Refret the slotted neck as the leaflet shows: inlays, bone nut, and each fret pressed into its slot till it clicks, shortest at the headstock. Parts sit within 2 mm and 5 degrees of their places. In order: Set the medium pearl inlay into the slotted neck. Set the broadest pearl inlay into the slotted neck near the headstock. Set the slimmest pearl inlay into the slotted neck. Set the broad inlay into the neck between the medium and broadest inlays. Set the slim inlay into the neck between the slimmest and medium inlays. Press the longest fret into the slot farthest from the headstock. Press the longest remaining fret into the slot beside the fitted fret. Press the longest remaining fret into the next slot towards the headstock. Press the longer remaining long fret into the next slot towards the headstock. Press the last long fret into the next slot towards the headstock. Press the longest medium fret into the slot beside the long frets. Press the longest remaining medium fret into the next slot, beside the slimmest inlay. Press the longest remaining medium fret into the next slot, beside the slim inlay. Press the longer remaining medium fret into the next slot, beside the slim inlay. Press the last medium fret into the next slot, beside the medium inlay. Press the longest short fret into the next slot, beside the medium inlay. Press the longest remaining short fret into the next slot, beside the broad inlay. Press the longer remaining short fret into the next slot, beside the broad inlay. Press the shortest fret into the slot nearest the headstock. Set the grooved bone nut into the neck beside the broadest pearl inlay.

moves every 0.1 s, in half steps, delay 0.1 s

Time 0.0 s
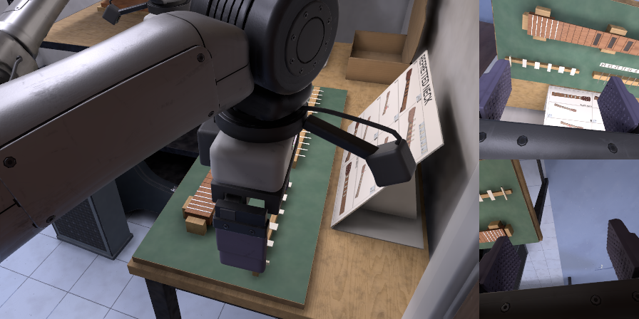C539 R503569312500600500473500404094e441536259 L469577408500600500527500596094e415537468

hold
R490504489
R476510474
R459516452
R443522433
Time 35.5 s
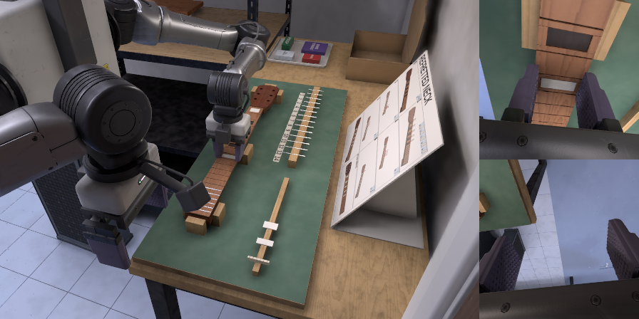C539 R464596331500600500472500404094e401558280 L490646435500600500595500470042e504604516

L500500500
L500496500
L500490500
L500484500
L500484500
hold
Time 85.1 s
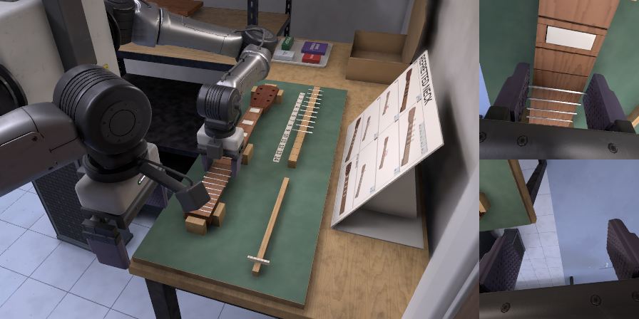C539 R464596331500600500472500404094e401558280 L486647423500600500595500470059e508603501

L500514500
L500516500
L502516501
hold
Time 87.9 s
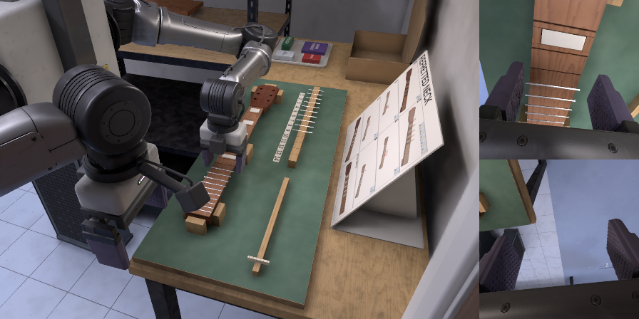C539 R464596331500600500472500404094e401558280 L490643426500600500595500470069e508600506

L572492564
L577498567
L578500568
L578500568
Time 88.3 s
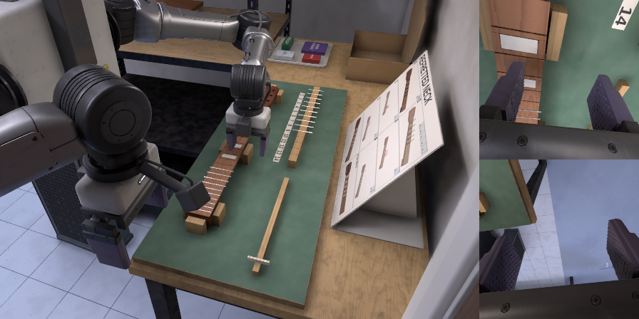C539 R464596331500600500472500404094e401558280 L506642440499600500595501470069e504596522

L577500567
L577500567
L578500568
L578500568e481482535
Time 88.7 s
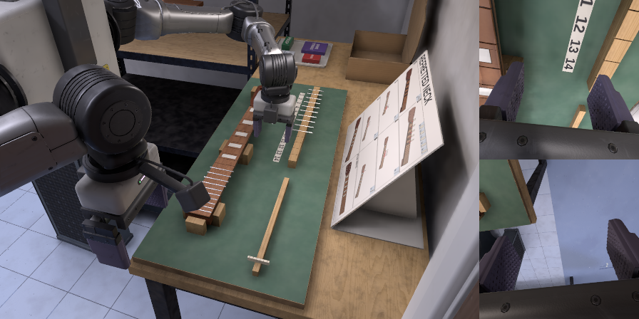C539 R464596331500600500472500404094e401558280 L522642454499600500595501470069e499593532

L577500567e483480532
L574510563
L568522557
L546534539
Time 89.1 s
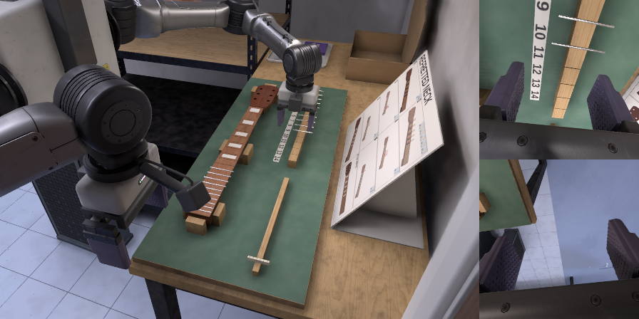C539 R464596331500600500472500404094e401558280 L538644468499600500595501470069e496591537

L521538519
L506528506
hold
hold
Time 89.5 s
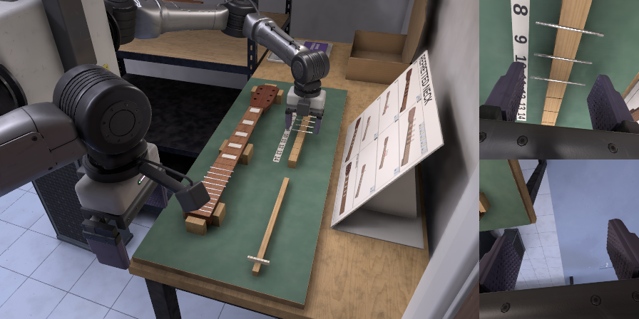C539 R464596331500600500472500404094e401558280 L541649470500600500595500470069e495593537

hold
L500508500
L500516500
L498516499
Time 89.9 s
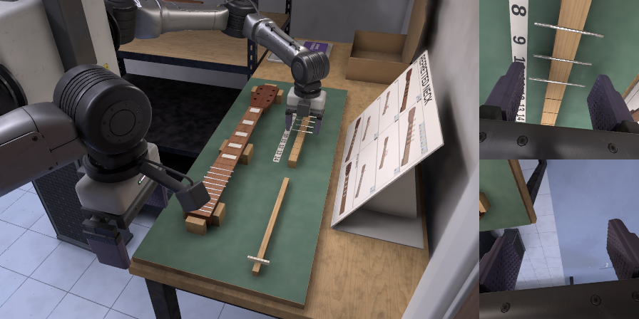C539 R464596331500600500472500404094e401558280 L541650470500600500595500470069e495593537

L500510500
L500504500
hold
L500500500500500500479
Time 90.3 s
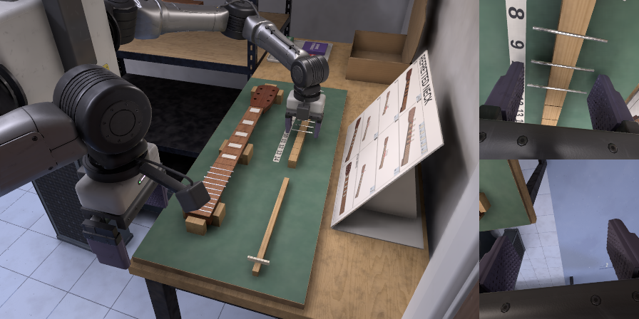C539 R464596331500600500472500404094e401558280 L541652470500600500595500470069e495594537

hold
hold
hold
hold
hold
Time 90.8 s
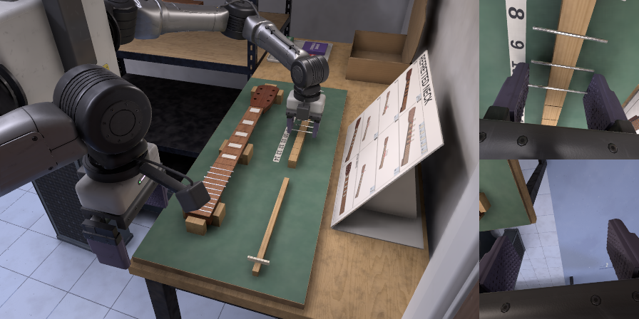C539 R464596331500600500472500404094e401558280 L541652470500600500595500470059e495594537

hold
hold
L497478498
L489456491
L469448474
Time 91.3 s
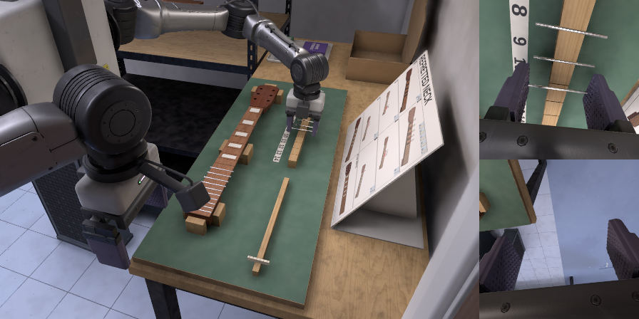C539 R464596331500600500472500404094e401558280 L540647469500600500595500470059e495592537

L443458455500500500500
L426476440
L420492436e514500480
L418500435
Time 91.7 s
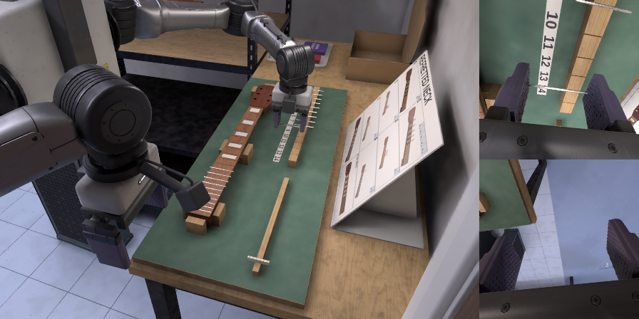C539 R464596331500600500472500404094e401558280 L526642458500600500595500470059e497592535

L418500435
L418502435
L419500433
L419500433
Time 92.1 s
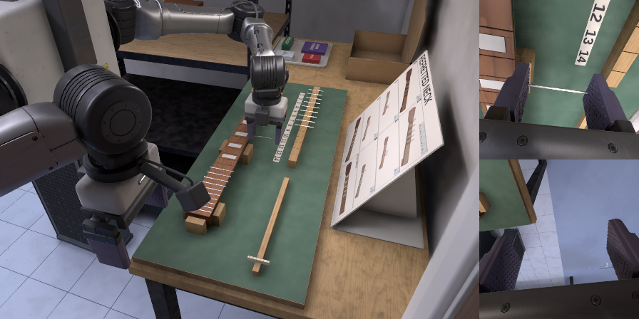C539 R464596331500600500472500404094e401558280 L509642445500600500595500470059e502595526

L420500436
L420504436
L425506439
L445516456
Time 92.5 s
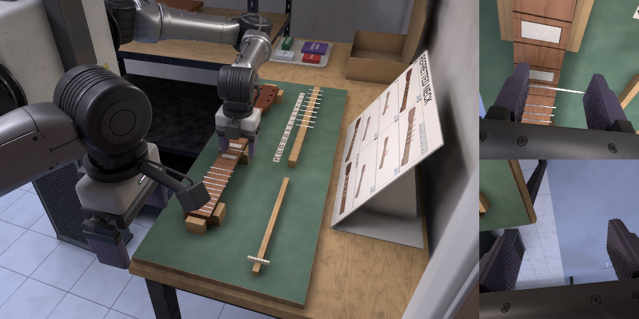C539 R464596331500600500472500404094e401558280 L492642431500600500595500470059e507599511

L467522473
L485518491
hold
hold
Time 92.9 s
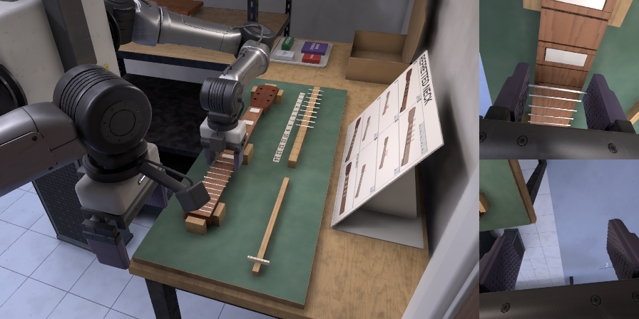C539 R464596331500600500472500404094e401558280 L488645428500600500595500470059e507602507

hold
L501502498
L503506499
L501508498
L500510500
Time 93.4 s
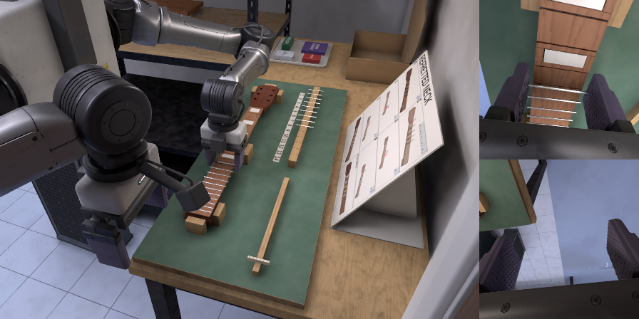C539 R464596331500600500472500404094e401558280 L488646428500600500595500470059e507603507

L500510500
L500512500
L500514500
L500516500
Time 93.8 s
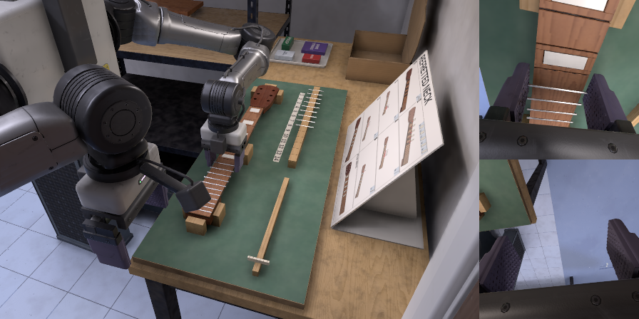C539 R464596331500600500472500404094e401558280 L488647428500600500595500470059e507603507

hold
hold
hold
L500504500
L500496500
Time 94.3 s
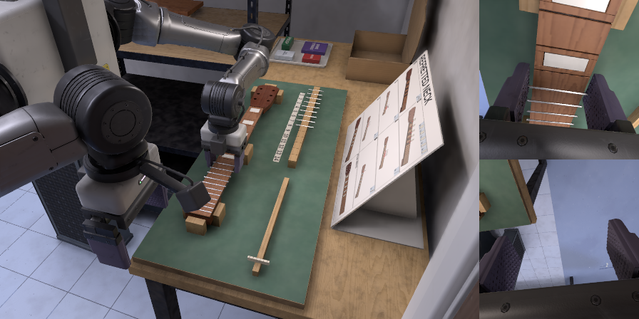C539 R464596331500600500472500404094e401558280 L488647428500600500595500470059e507604507

L500494500
hold
hold
hold
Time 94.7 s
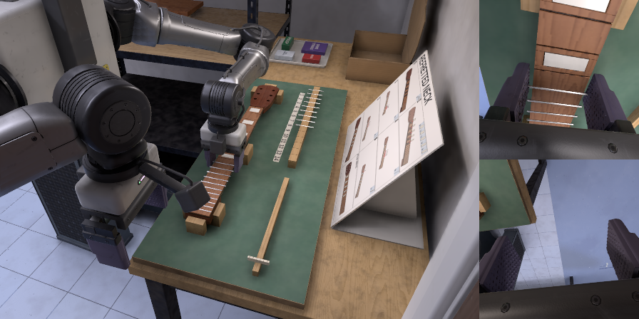C539 R464596331500600500472500404094e401558280 L488647428500600500595500470059e507603507

hold
L502500501
L502502501500500500510
L500502500
L500500500
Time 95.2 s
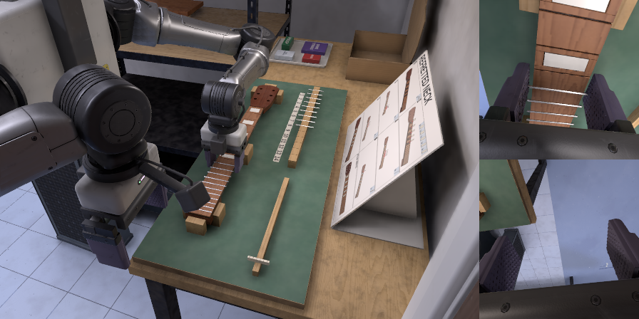C539 R464596331500600500472500404094e401558280 L488647428500600500595500470061e507604507

hold
hold
hold
L500492500
L504482505500500500497e504482505
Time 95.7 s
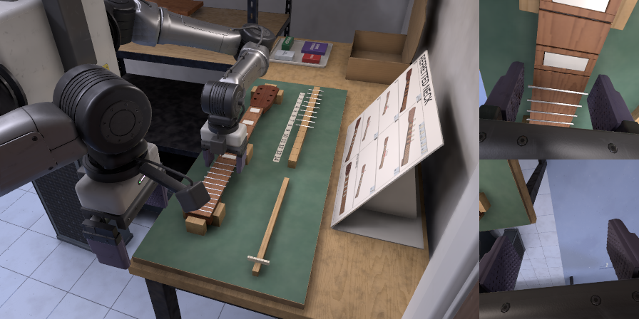C539 R464596331500600500472500404094e401558280 L488647428500600500595500470069e507603507

L521474519
L543474537
L561482555
L572492566
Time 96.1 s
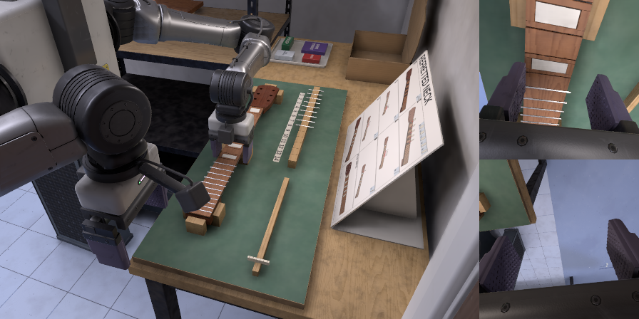C539 R464596331500600500472500404094e401558280 L496642434500600500595500470066e506598515

L577498569
L577500569
L577500569
L579500570
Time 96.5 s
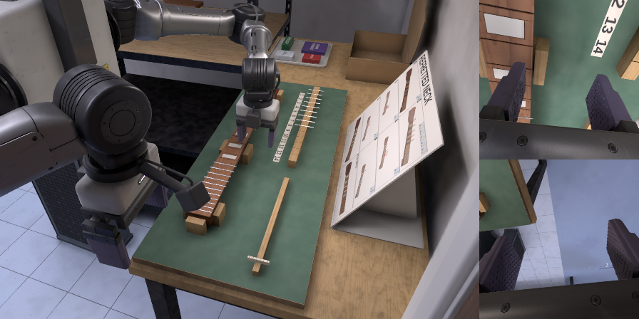C539 R464596331500600500472500404094e401558280 L512642449500600500595500470066e500594530

L577500569
L577500569
L577500569
L577500569e485484526
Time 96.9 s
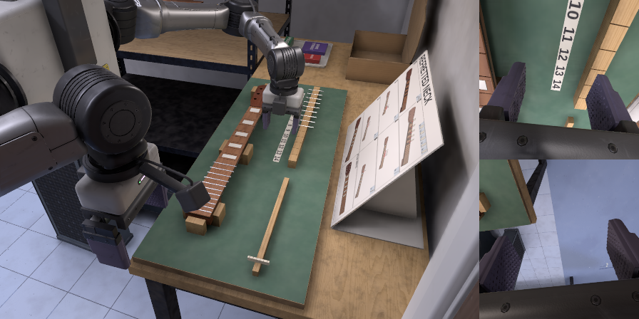C539 R464596331500600500472500404094e401558280 L528642464499600500595501470066e495591538

L575510566e489486519
L568520562
L545534541
L523540521
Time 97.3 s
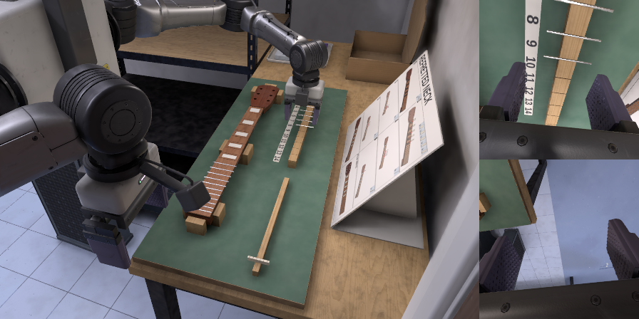C539 R464596331500600500472500404094e401558280 L542645476500600500595500470066e493590541

L506528506
L502510501
hold
hold
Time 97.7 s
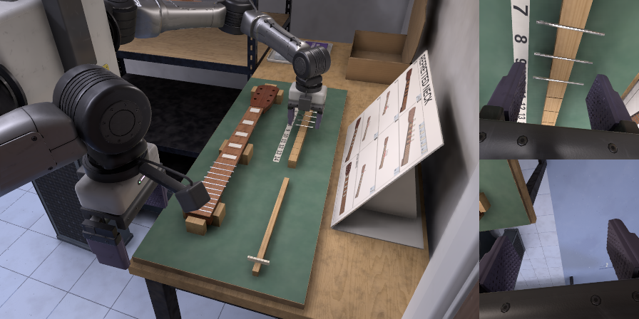C539 R464596331500600500472500404094e401558280 L543649477500600500595500470066e493592541

L498510499
L498518499
L500516500
L501508498
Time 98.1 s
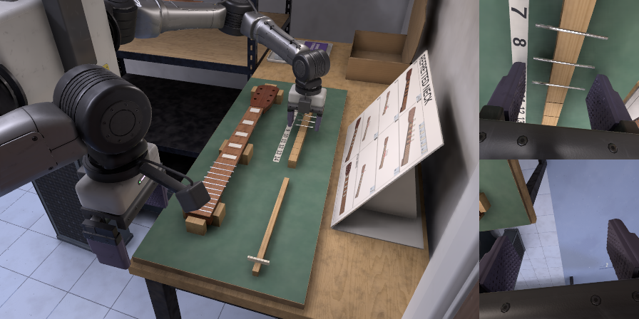C539 R464596331500600500472500404094e401558280 L543651477500600500595500470066e493593540

hold
hold
L500500500500500500477
hold
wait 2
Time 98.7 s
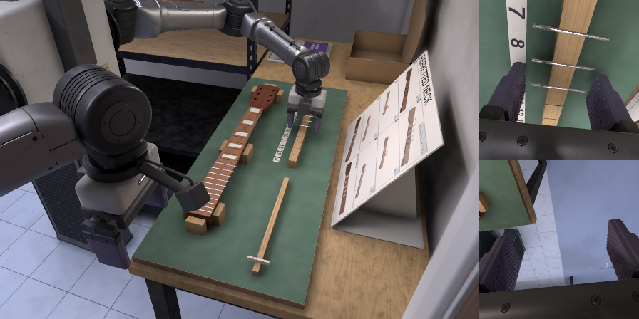C539 R464596331500600500472500404094e401558280 L543652477500600500595500470061e493593540

hold
hold
hold
hold
L497478498
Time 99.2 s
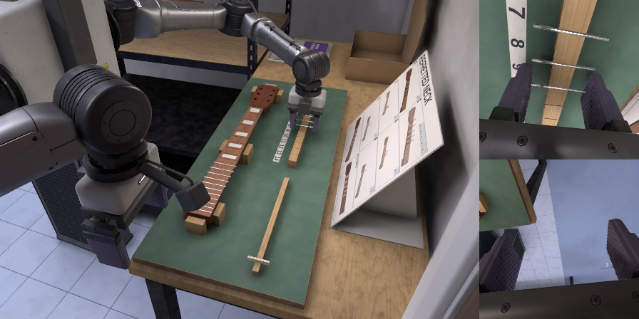C539 R464596331500600500472500404094e401558280 L543652477500600500595500470054e493593540

L491456492
L467448473
L442458454
L426476437
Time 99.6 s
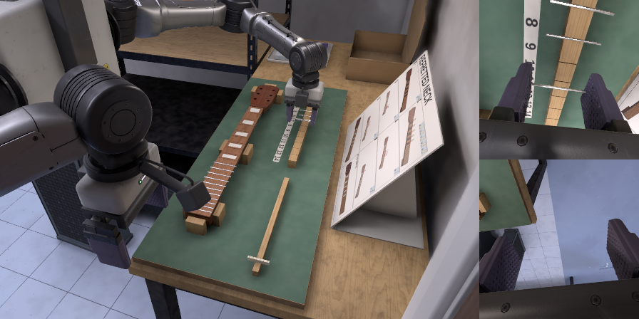C539 R464596331500600500472500404094e401558280 L536643471500600500595500470054e493590541

L420492431
L418500430
L419500433e520506470
L419500433
